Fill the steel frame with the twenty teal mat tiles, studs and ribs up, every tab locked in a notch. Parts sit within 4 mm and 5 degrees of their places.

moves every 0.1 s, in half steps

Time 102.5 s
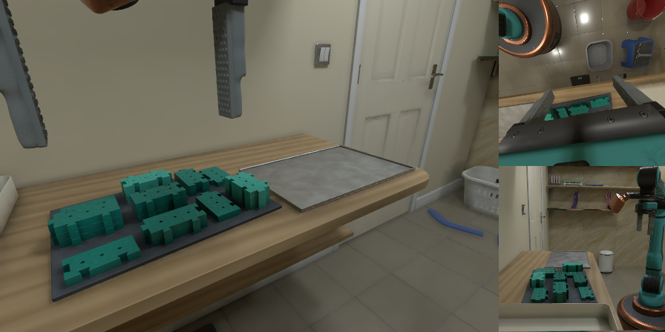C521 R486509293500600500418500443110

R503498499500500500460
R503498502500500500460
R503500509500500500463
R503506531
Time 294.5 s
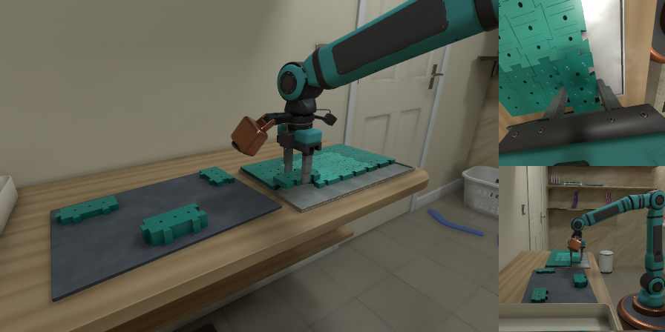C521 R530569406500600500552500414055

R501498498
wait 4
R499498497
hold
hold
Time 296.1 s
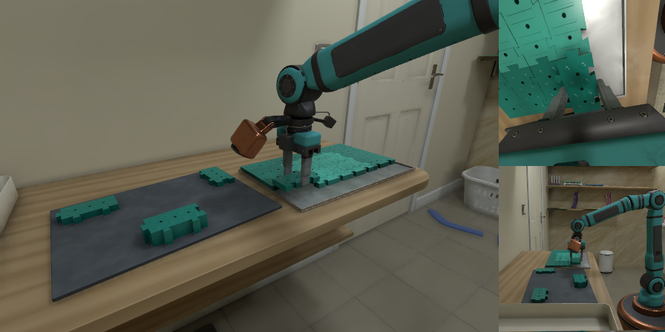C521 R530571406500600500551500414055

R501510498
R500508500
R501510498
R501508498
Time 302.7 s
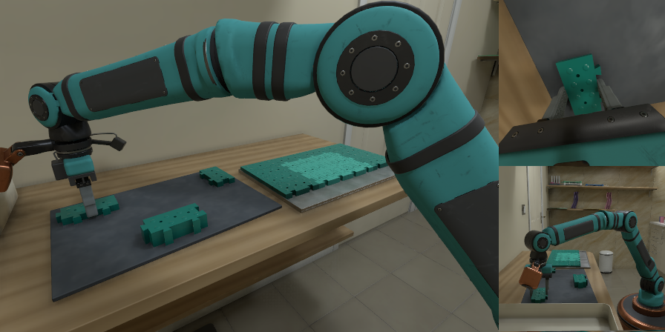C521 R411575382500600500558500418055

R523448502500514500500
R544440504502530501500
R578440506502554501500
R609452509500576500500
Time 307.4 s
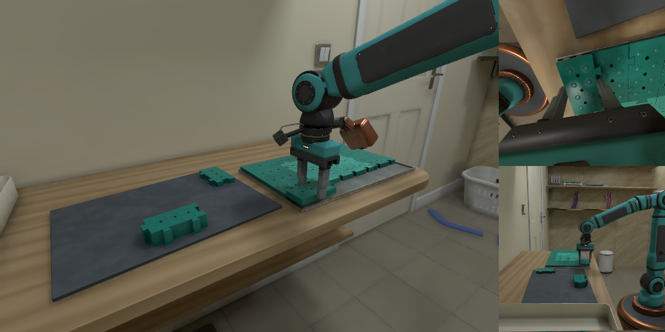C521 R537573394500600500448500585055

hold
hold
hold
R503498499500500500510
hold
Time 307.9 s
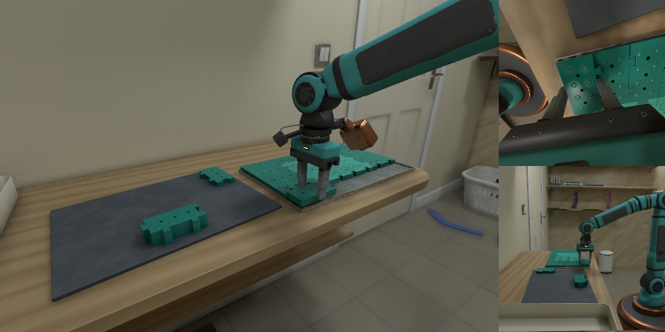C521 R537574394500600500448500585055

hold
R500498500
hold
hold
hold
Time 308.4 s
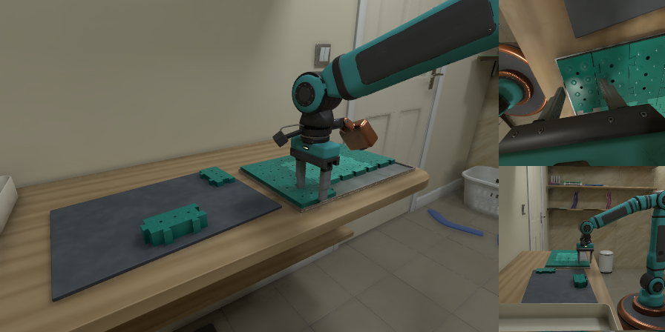C521 R537574394500600500448500585065

R501484498
R498470496
R481452489
R459444482
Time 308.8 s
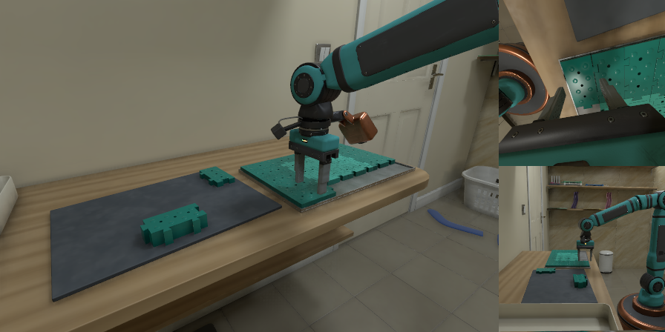C521 R536570393500600500448500585065

R426448467500498500500
R396458456500496500500
R373476444
R361490440499496502500
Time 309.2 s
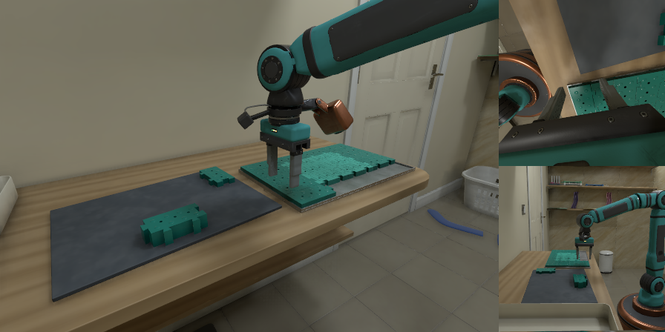C521 R516562385501600501447500585065

R358498437499496502500
R355498437499494502500
R356498436499494502500
R357500438
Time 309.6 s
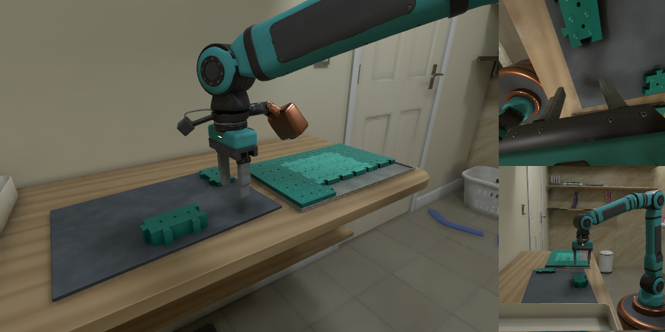C521 R490561374501600501444500583065

R362500440499496502500
R371502445499496502500
R399504456499496502500
R429508468
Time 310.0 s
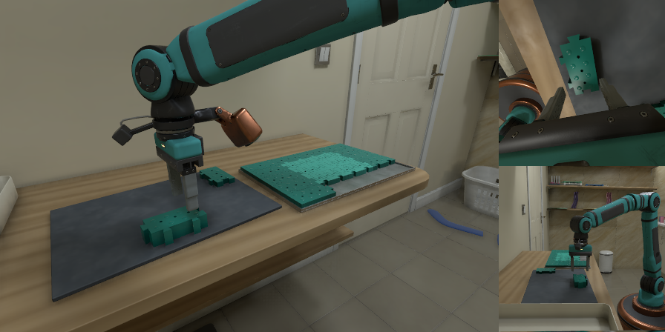C521 R468562364501600501442500582065

R464508482
R486506492
hold
hold
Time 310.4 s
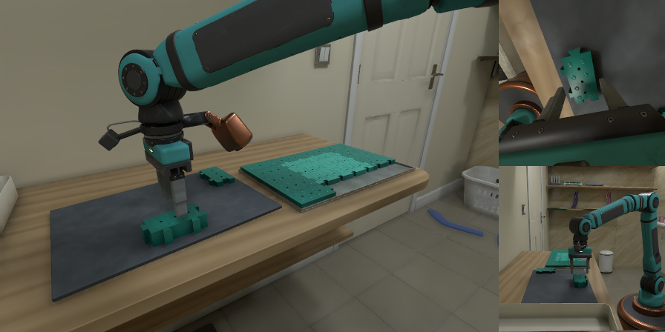C521 R464564363501600500442500581065

hold
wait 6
R503504500
R503512500
R503520500
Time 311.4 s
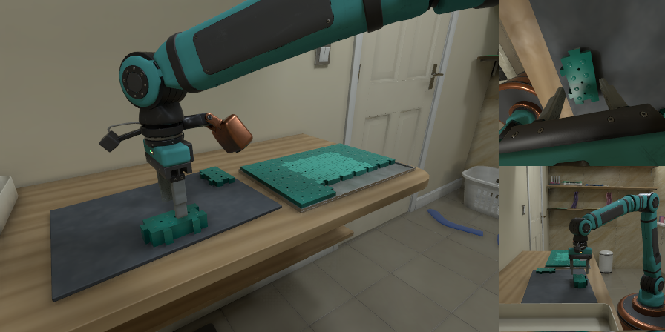C521 R464565363500600500442500581065

R502524501
R503526500
R503522500
R503516500
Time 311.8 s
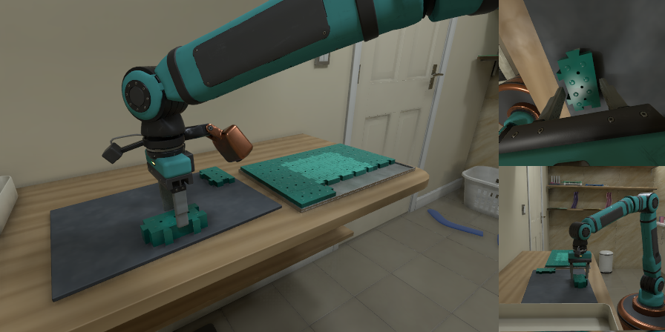C521 R464570363500600500442500581065

R503510500
hold
hold
hold
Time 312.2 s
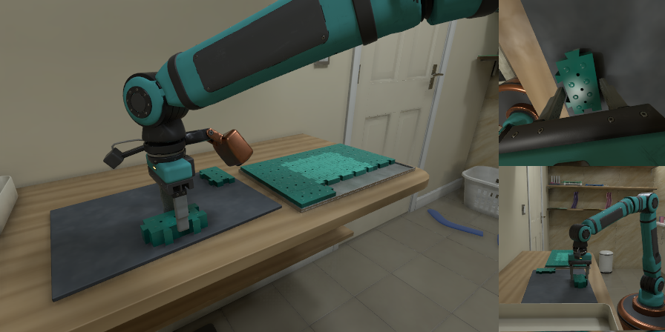C521 R464572363500600500442500581065

R503496500500500500482
hold
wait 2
R502498501
hold
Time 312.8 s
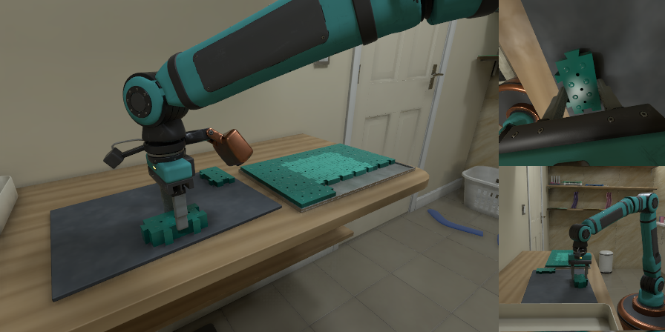C521 R464572363501600500442500581055

hold
R503498500
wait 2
R503488500502498501500
R506478502502496501500
R518470506499486502500
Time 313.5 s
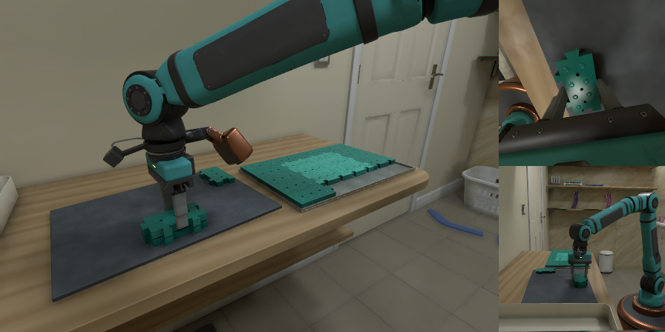C521 R464570363500600501441500581055

R535468513499472502500
R559476528500448500500
R581486538500428500500
R600494545500412500500
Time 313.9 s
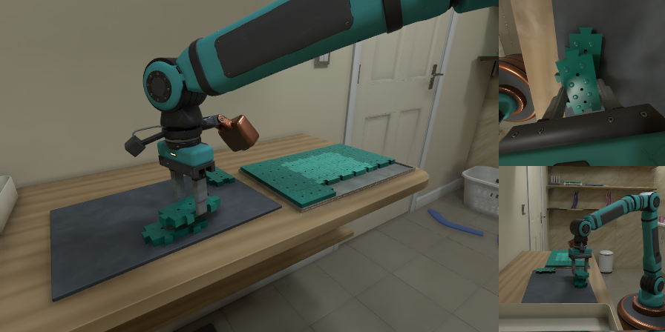C521 R472566366500600500425500566055

R609498548500406500500
R612496551503402501500
R612496551503400501500
R614496552502400500500
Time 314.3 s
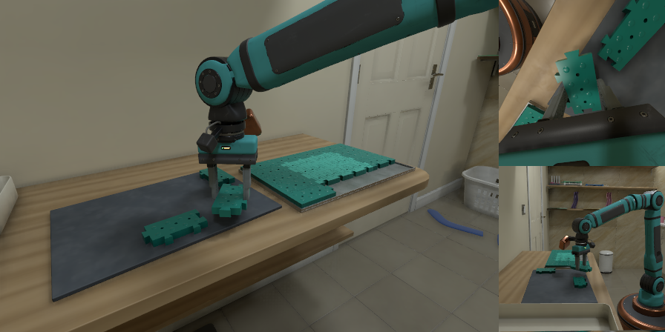C521 R491566375500600499401500511055

R613496551502400500500
R612496550502400500500
R612496551500400500500
R613498551501400498500
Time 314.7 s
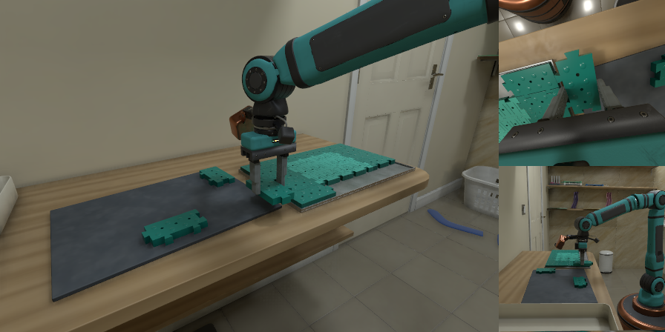C521 R514566386500600500418499442055

R613498551501400498500
R612496551500400500500
R611496550500400500500
R611498551500400500500
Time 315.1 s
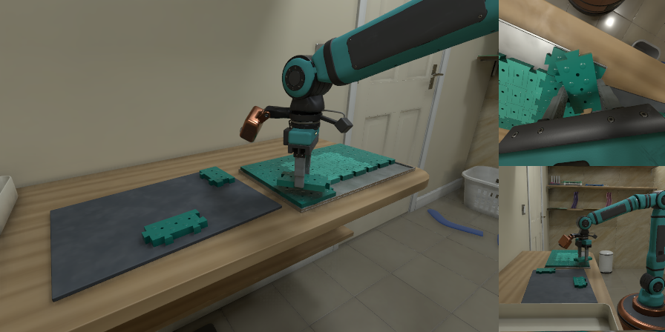C521 R532566395500600500462500408055

R611498550502400499500
R607500548502404500500
R598502545502410498500
R577508535500430498500
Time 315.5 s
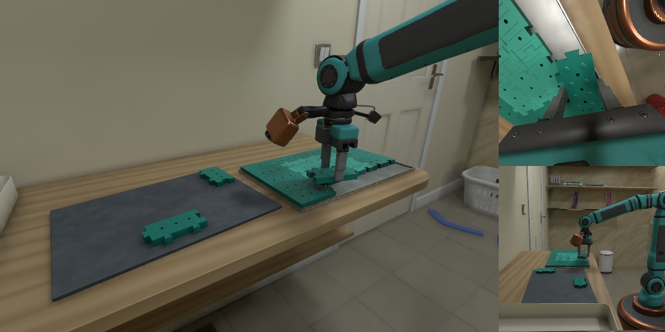C521 R554567405499600500530501405055

R555512524501450498500
R531514514501472498500
R513510505
R504506500
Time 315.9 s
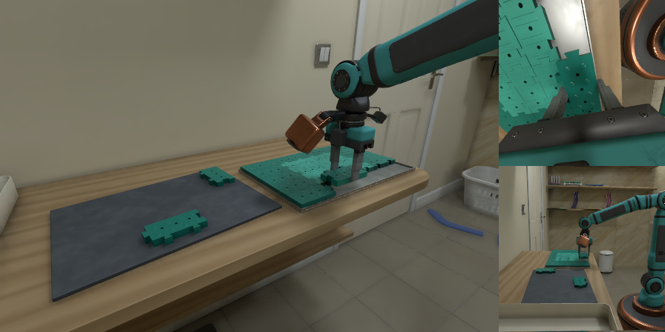C521 R561569408500600500552500414055

hold
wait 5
R498498499
hold
hold
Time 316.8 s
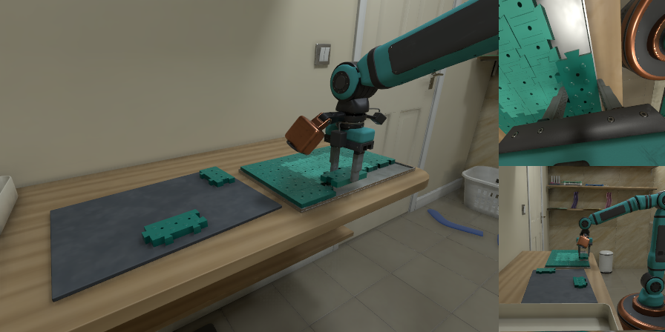C521 R561570408500600500552500414055

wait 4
R499500497
R499504497501498503500
R499508497500498504500
R501510498501500505500
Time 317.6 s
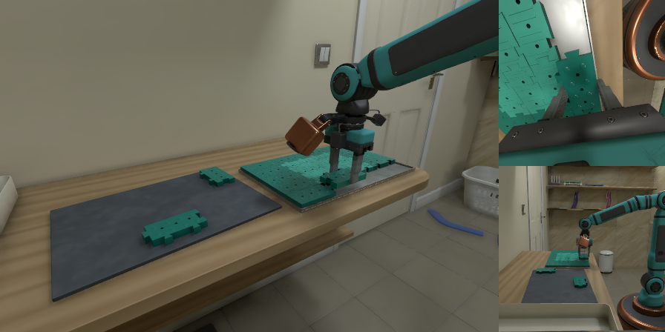C521 R561571408499600500552501415055

R501510498
R501510498
R500508500
R500508500
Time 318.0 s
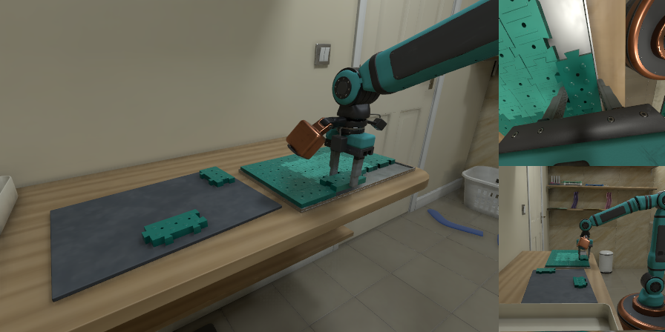C521 R561573408497600501552502414055

hold
hold
hold
R501498498500498500510
